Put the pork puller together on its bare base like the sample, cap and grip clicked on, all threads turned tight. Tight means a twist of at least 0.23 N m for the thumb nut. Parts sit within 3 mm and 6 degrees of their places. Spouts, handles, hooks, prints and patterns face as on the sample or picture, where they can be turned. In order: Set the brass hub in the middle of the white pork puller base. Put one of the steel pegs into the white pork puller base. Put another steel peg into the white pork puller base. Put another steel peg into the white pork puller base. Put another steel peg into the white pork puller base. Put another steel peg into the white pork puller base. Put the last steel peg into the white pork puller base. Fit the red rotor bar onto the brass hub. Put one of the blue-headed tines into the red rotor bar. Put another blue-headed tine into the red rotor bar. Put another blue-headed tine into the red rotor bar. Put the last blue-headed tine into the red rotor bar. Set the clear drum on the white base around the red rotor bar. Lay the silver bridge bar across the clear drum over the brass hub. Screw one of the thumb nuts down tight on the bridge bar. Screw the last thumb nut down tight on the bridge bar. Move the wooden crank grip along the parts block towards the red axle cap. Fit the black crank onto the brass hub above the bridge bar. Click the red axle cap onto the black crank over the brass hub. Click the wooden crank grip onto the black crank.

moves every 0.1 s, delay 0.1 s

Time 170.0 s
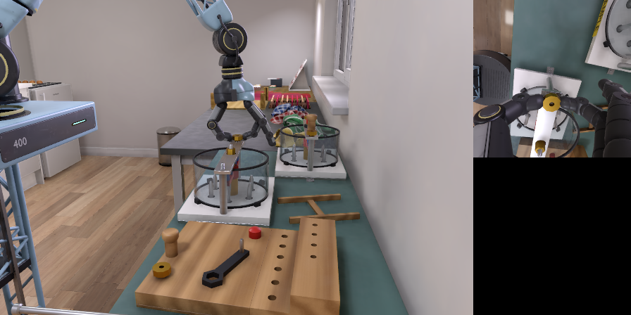C517 R502568511507600500598493483025t500474657i530594676m500522659r470595676e424411495

R500501497500547500500
R500501497500543500500t500506498m500490496
R499501497500536501500t500501500m500499500
R499501497500526501500t500499500m500501500
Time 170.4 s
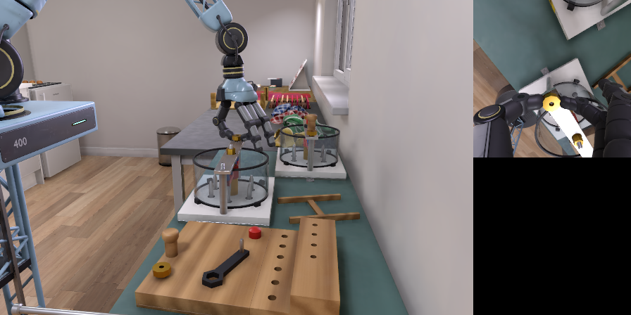C517 R502568511505600495566493425025t500473657i530594676m500522659r470595677e420414505

R499501498500512500500
R499501498m500501500
Rt500500499m500501500
Rt500496500m500504500
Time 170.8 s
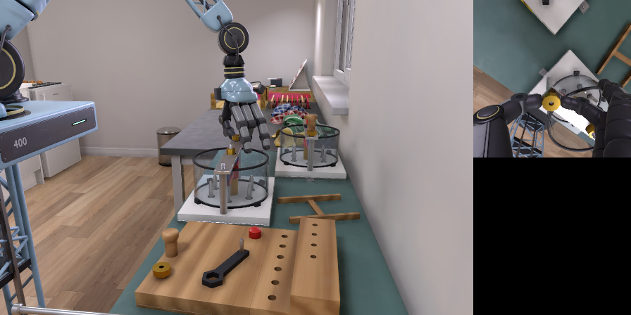C517 R502568511504600495552493415029t500471657i530594676m500524660r470595677e420415507

Rt500494501i500514493m500506500r500514492
R500501499500495500500t500494501i500517491r500522487
R500500500500484500500t500497500i500521488r500523486
R499500500500471500500t500499500i500518488r500516489
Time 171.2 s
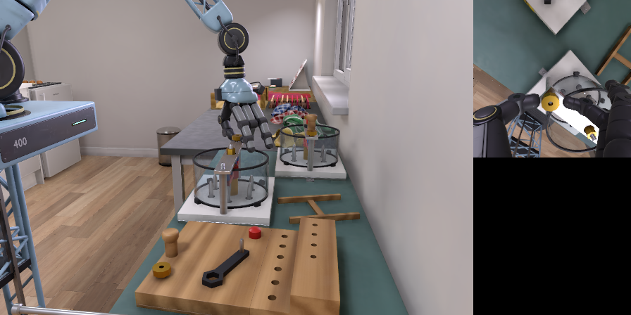C517 R502569511505600495561493421039t500467658i530610668m500529660r470614666e420414505

R499500501500460500500i500514490r500510492
R500499501500455500500t500501500i500508493r500505495
R500499501500453500500i500504496r500505496
R500499500500453500500i500504497e509494474
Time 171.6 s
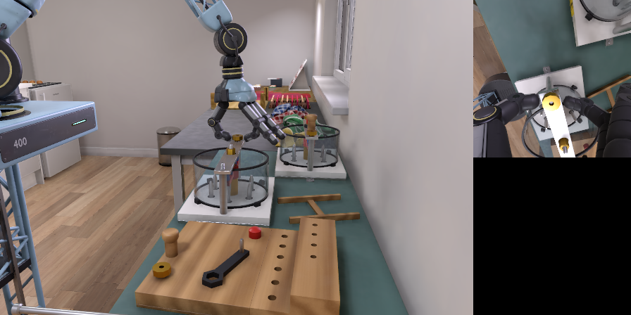C517 R501568511507600498597493475040t500467657i530621661m500530660r470620661e424411495

R500499500501453500500i500503497r500503497
R499499501501453500500i500504496r500504496
R500499500500453500500i500502498
R500499500500454500500
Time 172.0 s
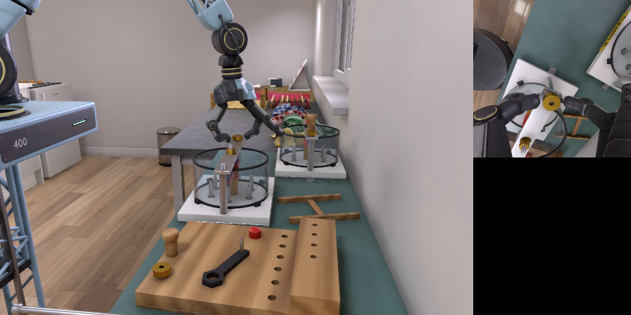C517 R501568511507600503589492545039t500467657i530624657m500530660r470621660e429409483

R500500500500454500500
R499500499500453500500
R499500500500453501500e513502476
R499500500501453501500
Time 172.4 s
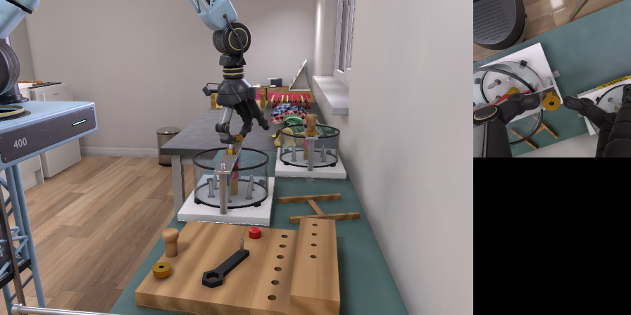C517 R501568511503600506537493593039t500467657i530625657m500530660r470621660e434410472

R500500500501453500500
R500499499500453500500
R499499500500452500500
R500501500500451500500e513507481
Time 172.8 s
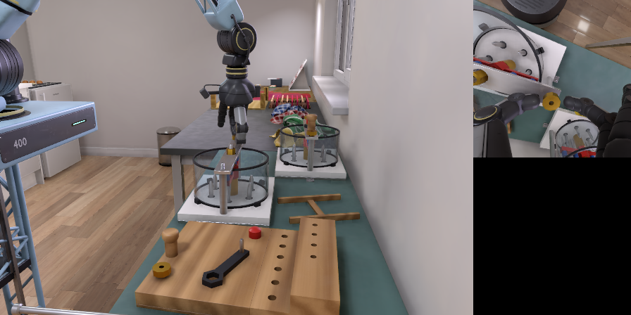C517 R501568512498600507466493594039t500467657i530625656m500530660r470621660e440412462

R500501498500450500500
R500500500500449500500t500503500m500498500r500504497
R500500500500449500500t500506500m500494500
R500500499500451500500t500510500m500491500
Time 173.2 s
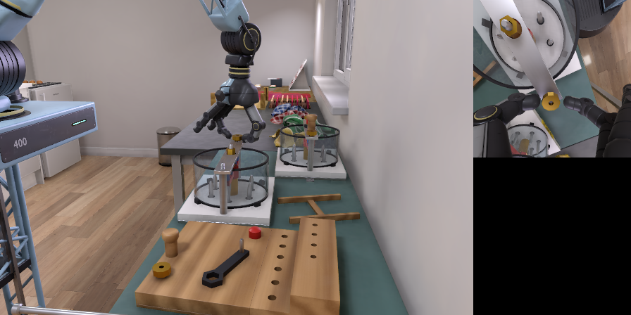C517 R501568511494600503410493542036t500469657i530625656m500528660r470623658e446416454

R500500499500459500500t500511500m500489500
R500500500500473500500t500501499i500498502m500497498r500499501
R499500501500498500500t500503497i500493506m500492495r500494505e500500503
R499501501500522500500t500507495m500485491r500493506e494495510
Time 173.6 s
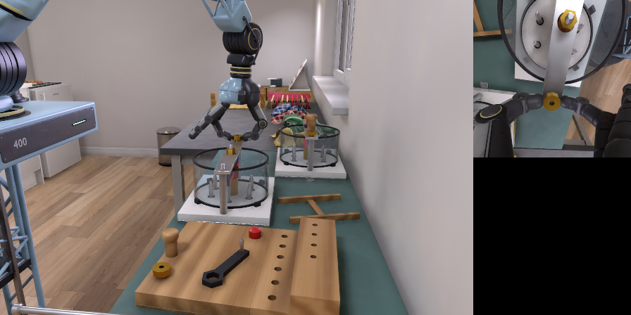C517 R501568511493600501400493506027t500473658i530623658m500524660r470623658e449418450

R499500501500540500500t500509495i500492506m500484491r500493506
R499500501500549501500t500512496i500492506m500483492r500492506
R500499501500552500500i500492506r500492506
R500499501500552500500i500492505r500492506
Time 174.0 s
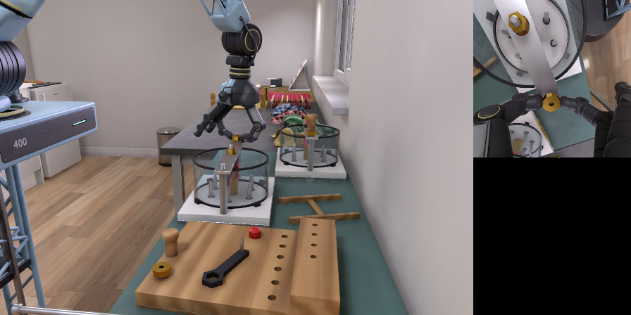C517 R501569511495600505427493568025t500474657i530614666m500522659r470614666e444414456

R500500501500551500500i500492505m500483492r500492505
R500500501500550500500t500511495i500492505r500493504
R501500501500549500500i500492505m500482492r500497502e486492524
R501500501500549500500i500492505r500495503
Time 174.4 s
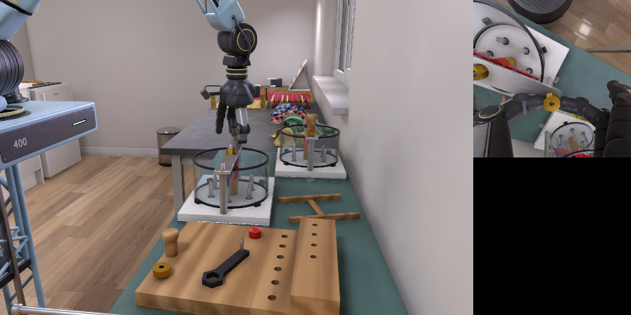C517 R501568511500600507494493600025t500474657i530604672m500522659r470606671e438411466

R501500501500548500500i500492504r500495503
R501500500500548500500r500497501
R501500500500547500500r500498501
R501500500500547500500i500497501r500498501
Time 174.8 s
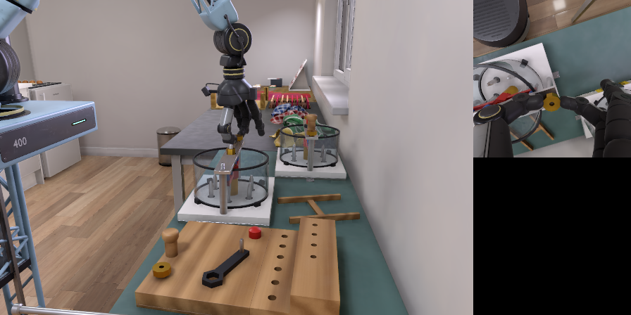C517 R501568512505600506563493578025t500474657i530597676m500522659r470602673e432409476

R501500499500547500500r500496502
R501501499500547500500
R501501498500547500500t500510496m500483492r500498501
R501501498500547500500t500505498m500491496r500501500
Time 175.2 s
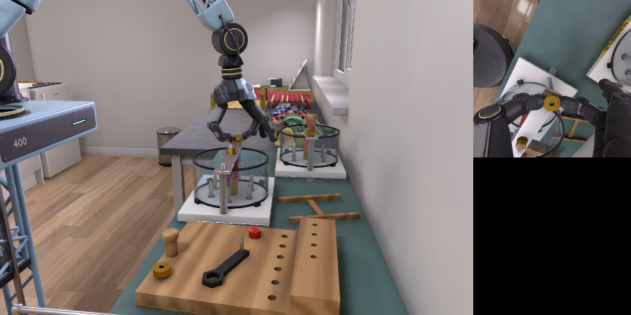C517 R501568512507600502598492517025t500474657i530594676m500522659r470598675e427409487

R501501498500547501500t500499500m500499500r500502499e488506531
R500501498499547501500m500501500
R500501498499547500500
R500501498500545500500t500499500m500501500
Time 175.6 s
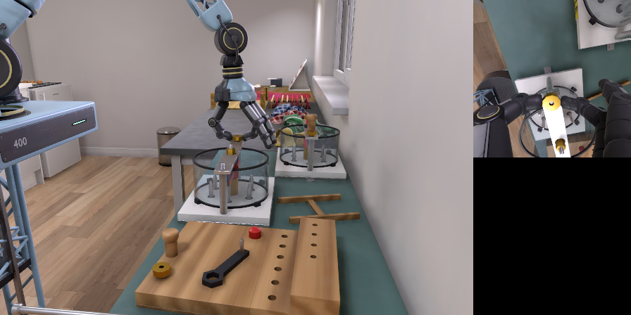C517 R502568511506600497585493448028t500472657i530594676m500524660r470600674e422412500

R500501498500539500500m500501500
R500501499499529500500t500495500i500504498m500505500r500503498
R500500500499505500500t500494501i500516492m500506500r500513492
R500500500500480500500t500494501i500517491r500516490
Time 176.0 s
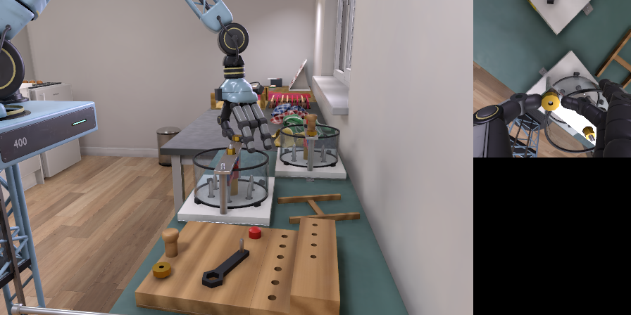C517 R501569511505600494559493420035t500469657i530599674m500527660r470603672e420415506

R500499499500464500500t500498500i500516490r500516489
R500499500500456500500i500515489r500513490
R499500501500453500500t500501500i500513490r500509492
R500499501501453500500i500510492r500506495
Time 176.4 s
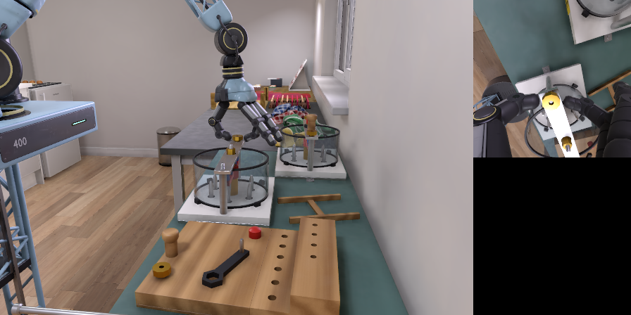C517 R502569511507600498595493469040t500467657i530619662m500530660r470621660e423411496

R500499501501453500500r500503497
R499499500500453500500
R499499500500453500500i500501499r500501499
R499499500501453500500e512499474
